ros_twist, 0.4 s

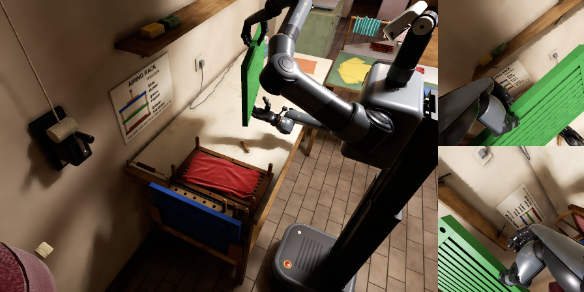R 539 -134 1130, 23 29 93, 93 22 -30, 49, tips 17 14 124, 27 80 125, 6 80 125, -16 80 121. L 558 -70 1435, -1 0 -100, -99 -14 1, 15, tips 17 -30 123, 25 -62 125, 6 -61 125, -14 -60 121. Base. Camera 169 935 1885, 35 -64 -69, -88 -48 0

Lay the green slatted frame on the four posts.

right_twist: {linear: {x: 0.005, y: 0.037, z: 0.021}, angular: {x: 0.45, y: 0.09, z: 0.06}}
right_gripper: {position: 0.050}
right_thumb: {thumb_x: 0.000, thumb_y: 0.000, thumb_z: 0.000}
right_index: {index_x: 0.000, index_y: 0.000, index_z: 0.000}
right_middle: {middle_x: 0.000, middle_y: 0.000, middle_z: 0.000}
right_ring: {ring_x: 0.000, ring_y: 0.000, ring_z: 0.000}
left_twist: {linear: {x: -0.003, y: -0.084, z: 0.008}, angular: {x: -0.01, y: -0.02, z: 0.35}}
left_gripper: {position: 0.000}
left_thumb: {thumb_x: 0.000, thumb_y: 0.000, thumb_z: 0.000}
left_index: {index_x: 0.000, index_y: 0.000, index_z: 0.000}
left_middle: {middle_x: 0.000, middle_y: 0.000, middle_z: 0.000}
left_ring: {ring_x: 0.000, ring_y: 0.000, ring_z: 0.000}
cmd_vel: {linear: {x: 0.000, y: 0.000}, angular: {z: 0.000}}
